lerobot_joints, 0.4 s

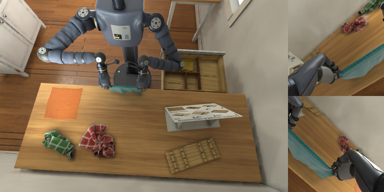R joints 87 40 -95 135 45 -85 90, 436 -82 302, 3 0 -100, 99 14 3, 0, tips 14 37 125, 22 50 126, 4 49 125, -13 47 121, -27 49 109. L joints 40 37 -44 136 30 -107 58, 440 140 300, 0 -1 -100, -100 4 0, 0, tips 15 -39 125, 21 -51 126, 4 -48 125, -13 -47 122, -28 -49 109. Torso joints 746. Base. Camera 790 173 1202, -30 0 -95, -4 100 1
{"right_j1.pos": 87.0, "right_j2.pos": 40.0, "right_j3.pos": -95.5, "right_j4.pos": 134.5, "right_j5.pos": 44.5, "right_j6.pos": -85.2, "right_j7.pos": 89.8, "right_grip.pos": 0, "right_thumb_x.pos": 14.4, "right_thumb_y.pos": 36.8, "right_thumb_z.pos": 124.9, "right_index_x.pos": 22.1, "right_index_y.pos": 50.0, "right_index_z.pos": 125.6, "right_middle_x.pos": 3.7, "right_middle_y.pos": 48.9, "right_middle_z.pos": 125.5, "right_ring_x.pos": -12.8, "right_ring_y.pos": 47.4, "right_ring_z.pos": 121.4, "right_little_x.pos": -27.4, "right_little_y.pos": 49.1, "right_little_z.pos": 109.2, "left_j1.pos": 40.2, "left_j2.pos": 37.1, "left_j3.pos": -44.0, "left_j4.pos": 136.3, "left_j5.pos": 30.3, "left_j6.pos": -106.9, "left_j7.pos": 58.3, "left_grip.pos": 0, "left_thumb_x.pos": 15.0, "left_thumb_y.pos": -38.7, "left_thumb_z.pos": 124.8, "left_index_x.pos": 21.0, "left_index_y.pos": -51.1, "left_index_z.pos": 125.9, "left_middle_x.pos": 3.8, "left_middle_y.pos": -47.8, "left_middle_z.pos": 125.0, "left_ring_x.pos": -12.7, "left_ring_y.pos": -47.3, "left_ring_z.pos": 121.8, "left_little_x.pos": -27.6, "left_little_y.pos": -49.3, "left_little_z.pos": 109.4, "t1.pos": 746.1, "forward.pos": 0.0, "left.pos": 0.0, "turn_left.pos": 0.0}

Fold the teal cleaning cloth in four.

{"right_j1.pos": 87.7, "right_j2.pos": 35.0, "right_j3.pos": -96.1, "right_j4.pos": 134.5, "right_j5.pos": 44.8, "right_j6.pos": -87.5, "right_j7.pos": 93.2, "right_grip.pos": 0, "right_thumb_x.pos": 16.8, "right_thumb_y.pos": 53.0, "right_thumb_z.pos": 119.4, "right_index_x.pos": 19.6, "right_index_y.pos": 40.6, "right_index_z.pos": 121.5, "right_middle_x.pos": 4.0, "right_middle_y.pos": 45.1, "right_middle_z.pos": 123.4, "right_ring_x.pos": -12.8, "right_ring_y.pos": 47.8, "right_ring_z.pos": 121.4, "right_little_x.pos": -27.1, "right_little_y.pos": 49.3, "right_little_z.pos": 109.0, "left_j1.pos": 37.7, "left_j2.pos": 41.8, "left_j3.pos": -41.2, "left_j4.pos": 139.8, "left_j5.pos": 32.5, "left_j6.pos": -106.4, "left_j7.pos": 58.9, "left_grip.pos": 0, "left_thumb_x.pos": 16.3, "left_thumb_y.pos": -53.2, "left_thumb_z.pos": 119.8, "left_index_x.pos": 20.7, "left_index_y.pos": -42.2, "left_index_z.pos": 123.1, "left_middle_x.pos": 4.1, "left_middle_y.pos": -45.4, "left_middle_z.pos": 123.9, "left_ring_x.pos": -12.7, "left_ring_y.pos": -48.0, "left_ring_z.pos": 121.7, "left_little_x.pos": -27.6, "left_little_y.pos": -49.2, "left_little_z.pos": 109.4, "t1.pos": 744.3, "forward.pos": -0.2, "left.pos": 0.0, "turn_left.pos": 0.0}
